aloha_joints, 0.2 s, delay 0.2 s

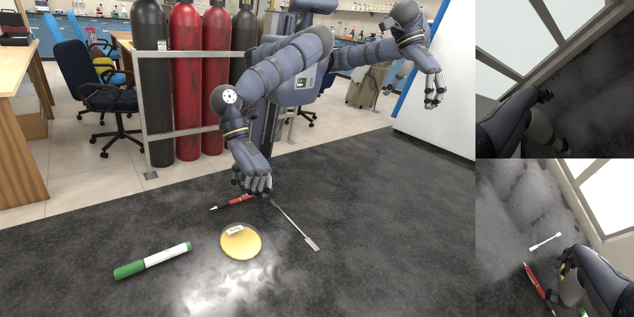R joints 111 6 113 90 108 72 54, 523 -550 40, 7 -20 -98, 94 35 0, 11, tips 17 28 107, 17 66 108, 6 43 74, -10 40 66, -22 39 59. L joints 110 7 -81 82 -107 94 -107, 561 -61 243, 0 0 -100, -100 0 0, 96, tips 15 12 123, 21 -106 124, 4 -106 125, -13 -107 122, -28 -104 102. Torso joints 542. Camera 866 -823 409, -70 48 -53, 52 85 9
[1.928, 0.119, -1.422, 1.424, -1.871, 1.638, -1.868, 1.00, 0.015, 0.012, 0.123, 0.021, -0.106, 0.124, 0.004, -0.106, 0.125, -0.013, -0.107, 0.122, -0.028, -0.104, 0.102, 1.935, 0.099, 1.978, 1.566, 1.887, 1.262, 0.947, 0.12, 0.017, 0.028, 0.107, 0.017, 0.066, 0.108, 0.006, 0.043, 0.074, -0.010, 0.040, 0.066, -0.022, 0.039, 0.059, 0.542]

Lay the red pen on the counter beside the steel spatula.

[1.928, 0.119, -1.422, 1.424, -1.871, 1.638, -1.868, 1.00, 0.015, 0.012, 0.123, 0.021, -0.106, 0.124, 0.004, -0.106, 0.125, -0.013, -0.107, 0.122, -0.028, -0.104, 0.102, 1.919, 0.058, 1.983, 1.690, 2.002, 1.090, 1.097, 0.11, 0.017, 0.028, 0.107, 0.017, 0.066, 0.108, 0.006, 0.043, 0.074, -0.010, 0.040, 0.066, -0.021, 0.039, 0.059, 0.542]
